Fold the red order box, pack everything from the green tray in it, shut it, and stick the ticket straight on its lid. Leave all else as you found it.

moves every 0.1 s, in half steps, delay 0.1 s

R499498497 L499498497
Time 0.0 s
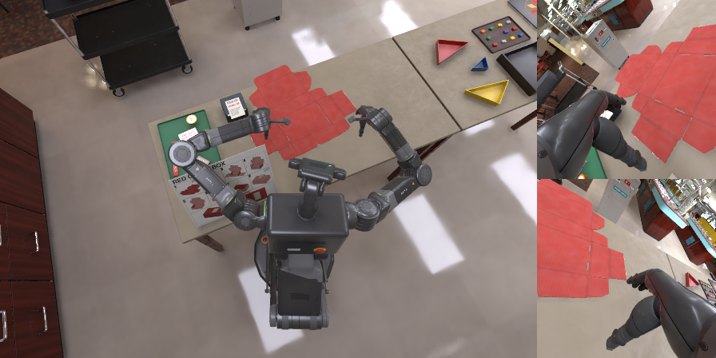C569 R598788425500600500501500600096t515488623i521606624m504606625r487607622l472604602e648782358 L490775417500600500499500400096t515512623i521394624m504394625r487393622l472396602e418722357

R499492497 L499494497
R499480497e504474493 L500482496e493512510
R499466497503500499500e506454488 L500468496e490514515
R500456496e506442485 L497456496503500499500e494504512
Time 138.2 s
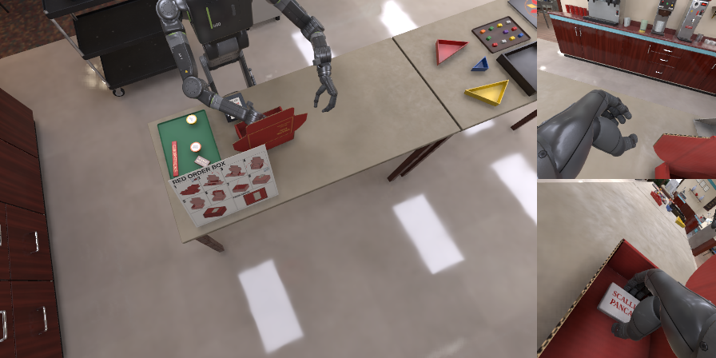C569 R498823440499600500591500542065t515507625i521587626m504586625r487586621l472587610e408762459 L552776441458571443419500559028t515475624i521432625m504432625r488432621l472429609e548772556

R497490501i500499500l500501500
R497450501
R496406498
R482382491m501500500
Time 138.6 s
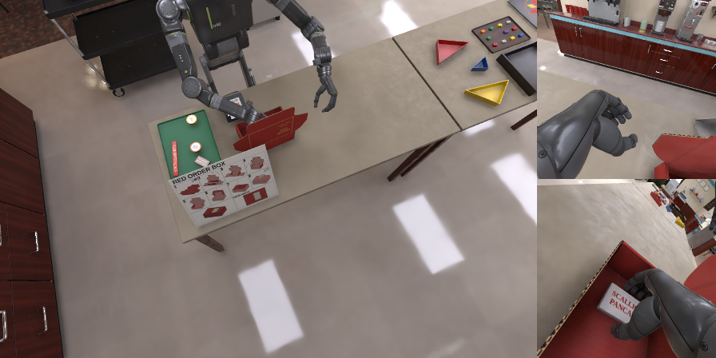C569 R498817440499600500591500542067t514506625i521587626m504590625r487587621l472589609e406758456 L552776441458571443419500559028t515475624i521432625m504432625r488432621l472429609e548772556

R462388483500504500500t501502500i500498500m500498500r501498500l500499500
R440424472500520500500m500495500l500498500e431470471
R424462463500538500500t500501500i500500499m500499500e411486481
R420488463503552499500t500506500i500497500m500499500e403498493
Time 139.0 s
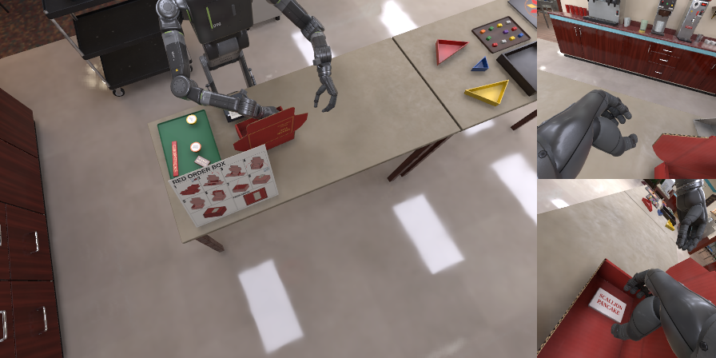C569 R489797435499600499594501533064t515508625i521586626m504587625r488585621l472587609e392752451 L552776441458571443419500559028t515475624i521432625m504432625r488432621l472429609e548773556

R424496463503558499500t500501500i500499500m500498500
R426498464500562500500t500504500i500497500
R426496464500564500500t500498500i500501500
R428496465500564500500i500501500
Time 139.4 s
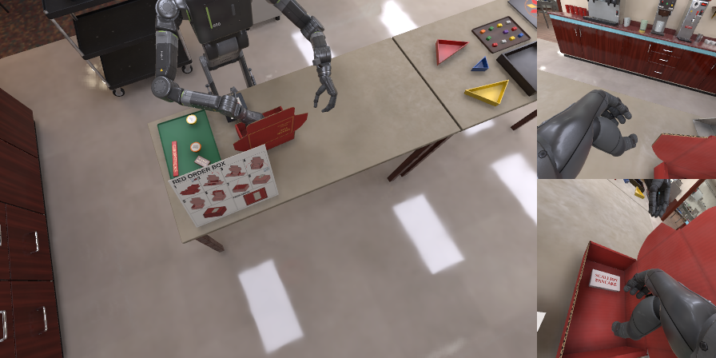C569 R473796427500600500600500490059t515511625i521584625m504585625r488585621l472587609e373752452 L552776441458571443419500559028t515475624i521432625m504432625r488432621l472429609e548772556

R428498465500564500500
R428498465500564500500
R428496465500562500500
R426496464500564500500
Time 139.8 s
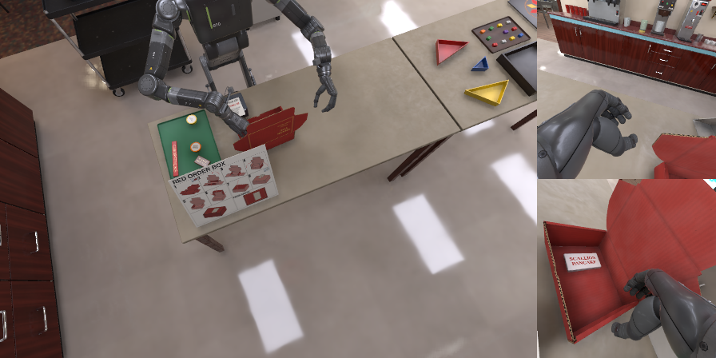C569 R457796419500600500584500446061t515509625i521585625m504585625r488585621l472587609e360752455 L552776441458571443419500559028t515475624i521432625m504432625r488432621l472429609e548772556

R428498465500564500500
R428498465500564500500
R428496465500564500500
R428496465500564500500e482494504
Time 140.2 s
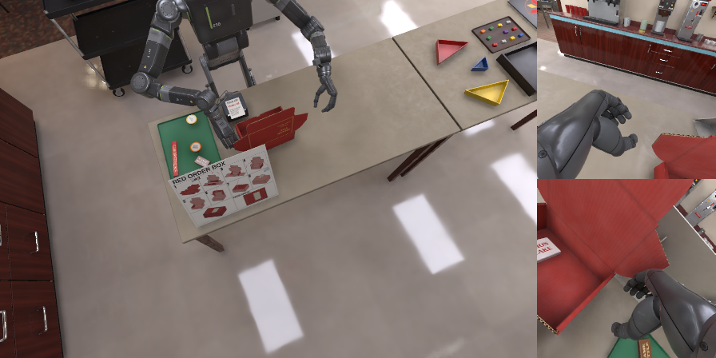C569 R442796411501600500550500414061t515509625i521585625m504585625r488585621l472587609e353753458 L552776441458571443419500559028t515475624i521432625m504432625r488432621l472429609e548772556

R428496465502562501500
R428496465501562503500
R428496465499564502500
R430498466500564500500
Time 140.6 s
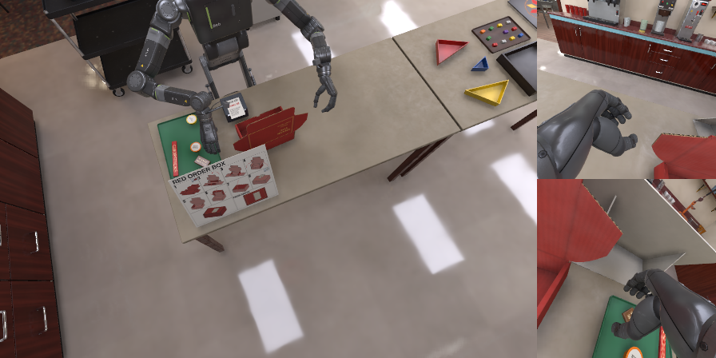C569 R426795403500600500505500400061t515509625i521585625m504585625r488585621l472587609e351752459 L552776440458571443419500559028t515475624i521432625m504432625r488432621l472429609e548773556

R430498466500562500500
R432496467499560502500
R439496471499554502500
R462496483500534500500
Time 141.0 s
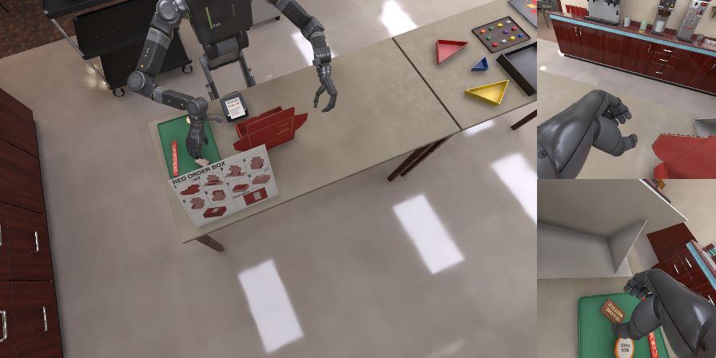C569 R412795396501600500461500408061t515509625i521585625m504585625r488585621l472587609e352753458 L552776440458571443419500559028t515475624i521432625m504432625r488432621l472429609e548773556

R487498495
hold
R501498503499500502500
hold
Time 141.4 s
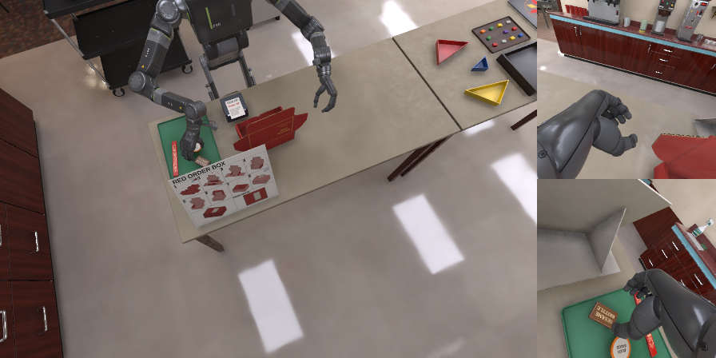C569 R408795394501600500452500412061t515509625i521585625m504585625r488585621l472587609e353753458 L552776440458571443419500559028t515475624i521432625m504432625r488432621l472429609e548773556

hold
R499536502e500506504
R496574503500498500500
R495590504
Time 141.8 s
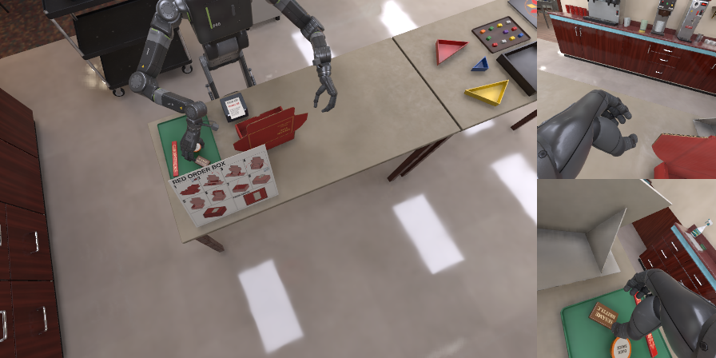C569 R408801394500600500452500412061t515509625i521585625m504585625r488585621l472587609e353755459 L552776441458571443419500559028t515475624i521432625m504432625r488432621l472429609e548772556

R496586503
R498572504
R498554504500500500500
R499540502
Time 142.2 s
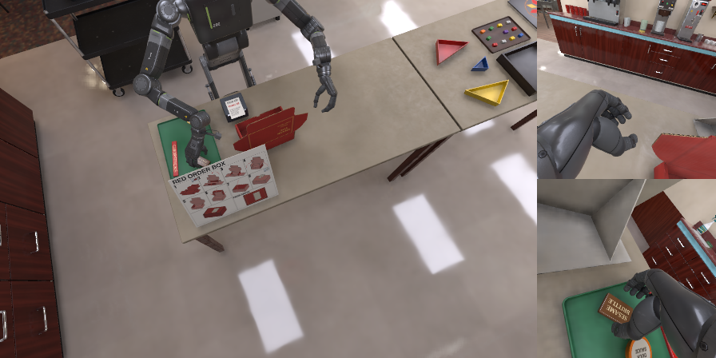C569 R408818394500600500452500412061t515509625i521585625m504585625r488585621l472587609e354761462 L552776440458571443419500559028t515475624i521432625m504432625r488432621l472429609e548772556

R499528502
R499512502
hold
R499500502
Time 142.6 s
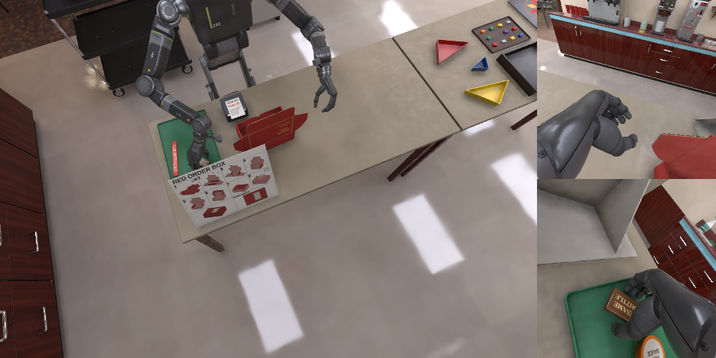C569 R408823394500600500452500412061t515509625i521585625m504585625r488585621l472587609e355763462 L552776440458571443419500559028t515475624i521432625m504432625r488432621l472429609e548772556

Rt500502500i500497500m500497500r500497500l500497500
Rt500508500i500491500m500492500r500491500l500492500
Rt500511500i500488500m500488500r500488500l500488500
Rt500511500i500489500m500488500r500489500l500490500
Rt500509500i500495500m500495500r500495500l500496500
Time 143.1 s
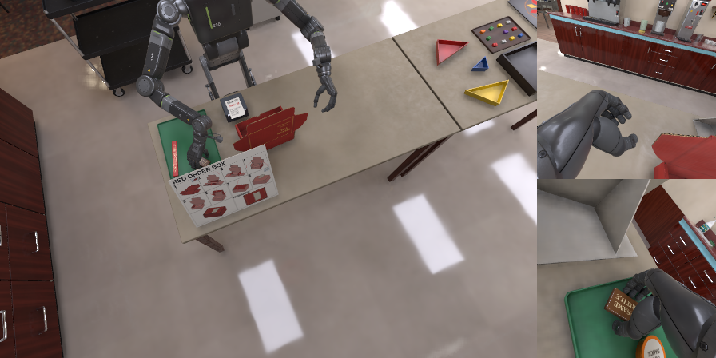C569 R408823394500600500452500412045t515516625i521576625m504576625r488576621l472577609e355763462 L552776441458571443419500559028t515475624i521432625m504432625r488432621l472429609e548772556

Rt500500499i500499500m500501500r500496500l500496500
Rt501507499i500497500m500500499r499500500
Rt501513498i500494499m500497499r500499500
R499496502t501518497i500492498m500496499r500498500
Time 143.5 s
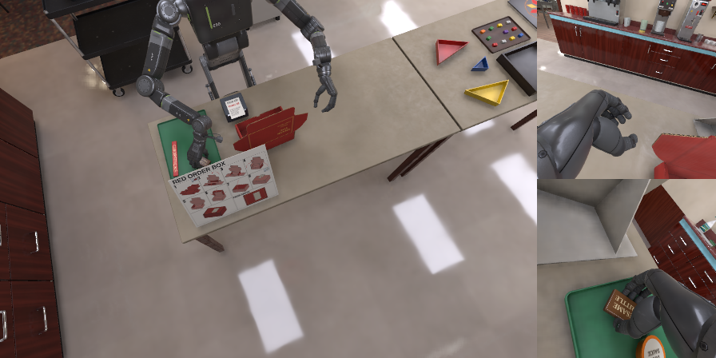C569 R408823394500600500452500412042t515517624i521574626m504574625r487573622l472572609e355763462 L552776440458571443419500559028t515475624i521432625m504432625r488432621l472429609e548772556

R499488502
R499474502t500518496i500489498m500494499l500497500
R500452500r500497499e489478490
R500436500t500517497
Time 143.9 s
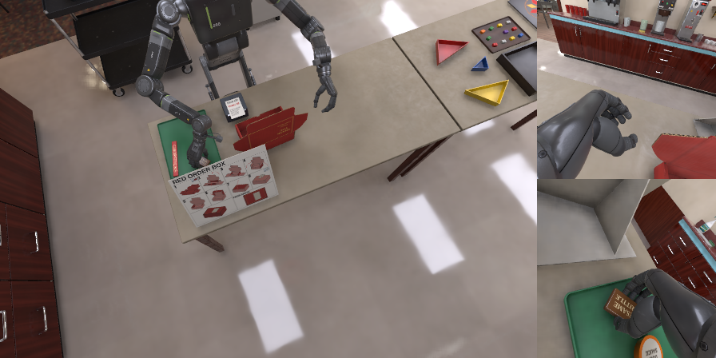C569 R408820395500600500452500412040t516519624i521574625m504574625r488573622l472571609e354761462 L552776440458571443419500559028t515475624i521432625m504432625r488432621l472429609e548772556

R499428502
R499430502
R499454502
hold
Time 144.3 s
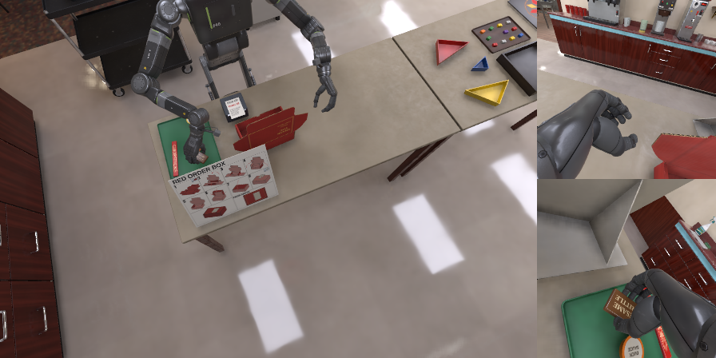C569 R408806394500600500452500412040t515518624i521573625m504573625r488573621l472569609e352756460 L552776440458571443419500559028t515475624i521432625m504432625r488432621l472429609e548772556

hold
hold
R512462511500496500500
R527430523500488500500
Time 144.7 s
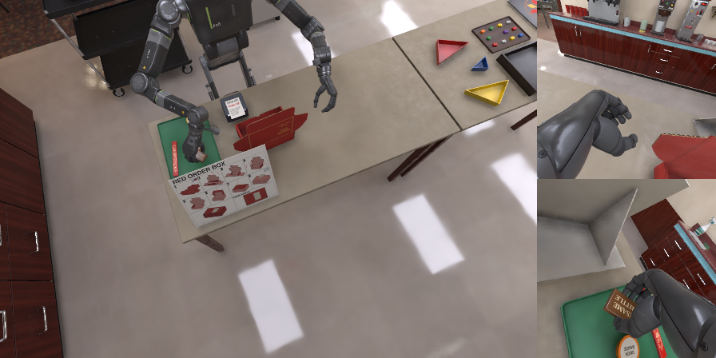C569 R409803395500600500453500412040t515518624i521573625m504573625r487573621l472569609e352755459 L552776440458571443419500559028t515475624i521432625m504432625r488432621l472429609e548772556

R539440534500468500500
R548474543500450500500e480484503
R550494546500440500500
R551496544501438498500
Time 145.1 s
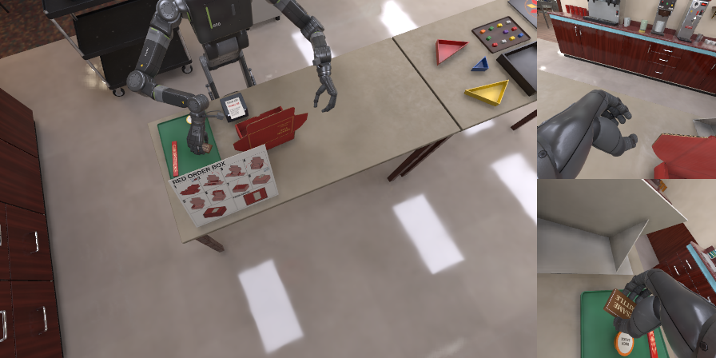C569 R418795403500600500484500401040t515518624i521573625m504573625r487572621l472569609e349752460 L552776441458571443419500559028t515475624i521432625m504432625r488432621l472429609e548772556

R554498544501438498500t499518496
R556498544500440500500
R557498543500438500500
R557498538501438498500
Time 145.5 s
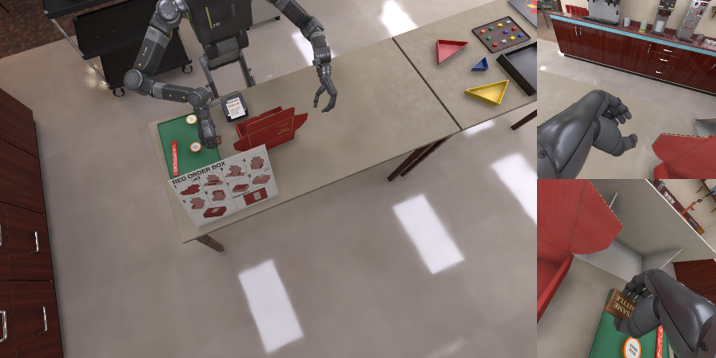C569 R430795412500600500530500404040t515518624i521573625m504573625r487573621l472569609e347752460 L552776440458571443419500559028t515475624i521432625m504432625r488432621l472429609e548772556

R560498533501440498500
R561498529501440498500e516492486
R564496528500438500500
R564496528500438500500
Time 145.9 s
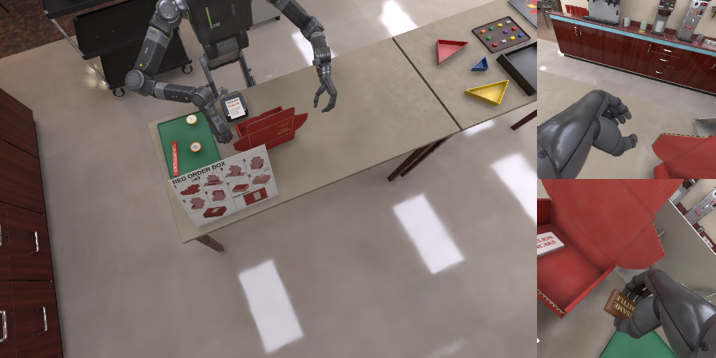C569 R444795419499600501569501427040t515518624i521573625m504573625r487573621l472569609e351751458 L552776440458571443419500559028t515475624i521432625m504432625r488432621l472429609e548773556

R562498528501440498500
R563498526501440498500
R562498528500438500500
R563496526498438499500
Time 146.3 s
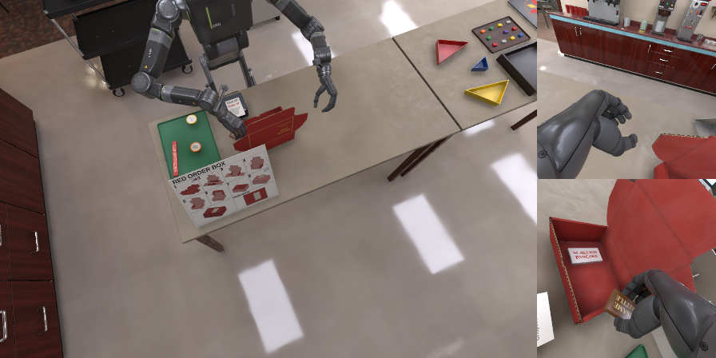C569 R458795424499600501594501465040t515518624i521573625m504573625r487573621l472569609e360751454 L552776440458571443419500559028t515475624i521432625m504432625r488432621l472429609e548773556

R563498526499438497500
R562496528501438498500
R562496528500438500500
R565496527498440499500
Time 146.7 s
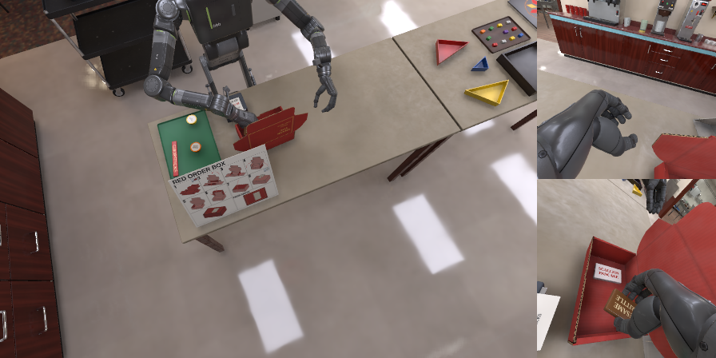C569 R471795430499600501599501510040t515518624i521573625m504573625r487573621l472569609e375751451 L552776440458571443419500559028t515475624i521432625m504432625r488432621l472429609e548773556

R569498529498446499500
R576500532500454500500
R590510540500472500500e602496507
R598526541e597500516
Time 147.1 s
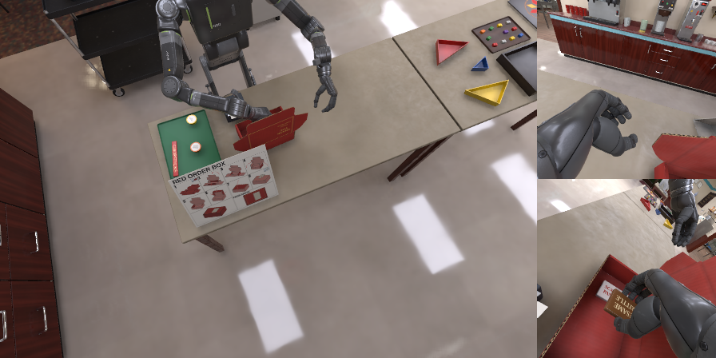C569 R488796437499600501591500542040t515518624i521573625m504573625r487573621l472569609e396751451 L552776440458571443419500559028t515475624i521432625m504432625r488432621l472429609e548772556

R570558529
R533588515
R504590505
R496568500
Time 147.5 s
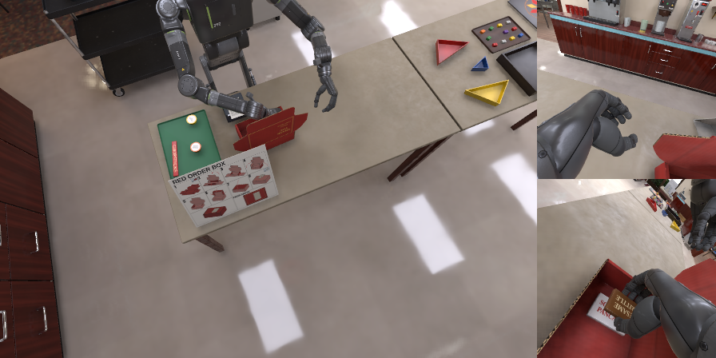C569 R499812441499600501591501542040t514518624i521573625m504573625r487573621l472569609e407756456 L552777441458571443419500559028t515475624i521432625m504432625r488432621l472429609e548772556

R496548500
R499532502t500513498i499492499m500496499r501498500
R499516502t500505500i500497500m500498500r500499500
Rt500499500i500501500m500501500r500501500l500501500
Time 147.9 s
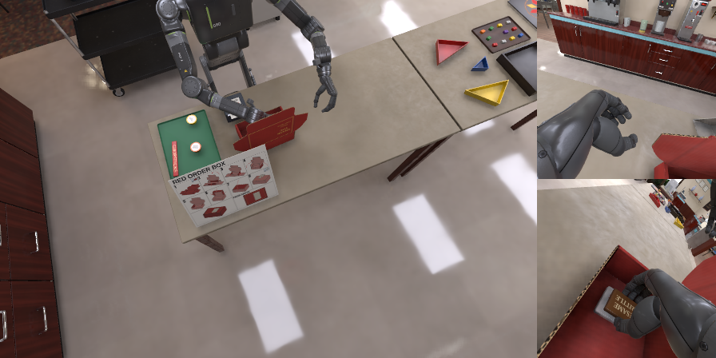C569 R499820441500600500591500542041t515517624i521573626m504573625r488573622l472569609e408760458 L552776441458571443419500559028t515475624i521432625m504432625r488432621l472429609e548772556

Rt500499500m500502500l500502500
Rt500499500i500502500m500503500r500503500l500503500
Rt500498500i500503500m500503500r500503500l500503500
Rt500495500i500507500m500506500r500507500l500507500
Rt500496500r500507500l501510500
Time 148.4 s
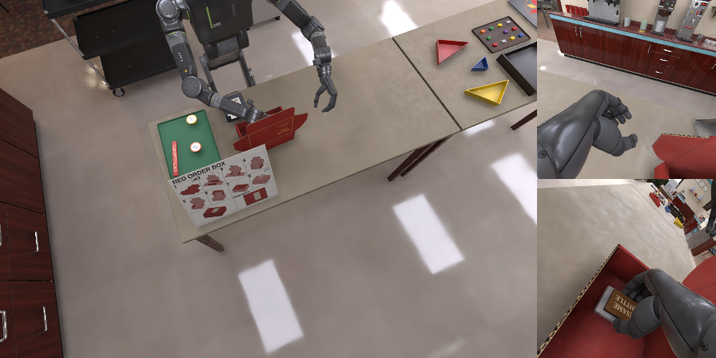C569 R499820440500600500591500542046t515515625i521576626m504576625r488576621l472572609e408760458 L552776441458571443419500559028t515475624i521432625m504432625r488432621l472429609e548772556

Rt500498500r500505500
Ri500501500l500507500
R497490501
R497454501
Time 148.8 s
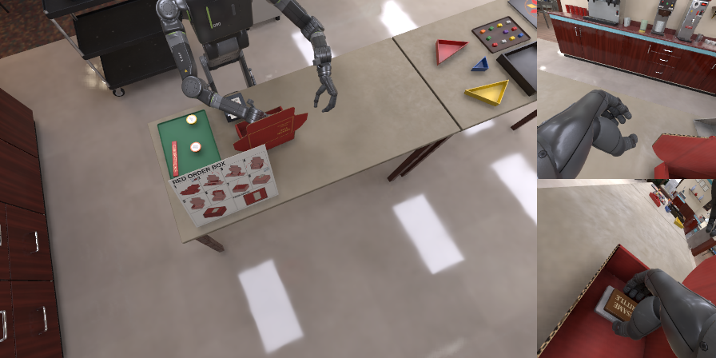C569 R499820441499600500591500542054t515512625i521581626m504581625r488582621l473583610e408760458 L552776441458571443419500559028t515475624i521432625m504432625r488432621l472429609e548772556

R494416499e482464475
R476396494e466456467
R451402490t500498500i500503500m500503500r500503500l500502500e447462468
R419432483500510500500t500492500i500508500m500509500r500508500l500507499e416480475
